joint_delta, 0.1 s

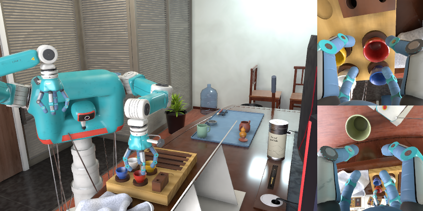R joints 106 56 -55 122 122 -101 20, 310 -137 280, -1 0 -100, 24 97 0, 51, tips 0 -32 123, 32 0 123, 0 32 123, -32 0 123. L joints 89 26 -64 57 -97 96 34, 586 103 100, 0 1 -100, 97 -23 0, 65, tips 0 39 124, 39 0 124, 0 -39 124, -39 0 123. Torso joints 328. Base. Camera 1416 -214 564, -87 41 -26, 44 90 -3

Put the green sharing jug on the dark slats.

R501499500500500500501501t500500501i500500500m500500500r500500500 L471589512638517518519502t500501500i501500500m500499500r499500500 B500500500
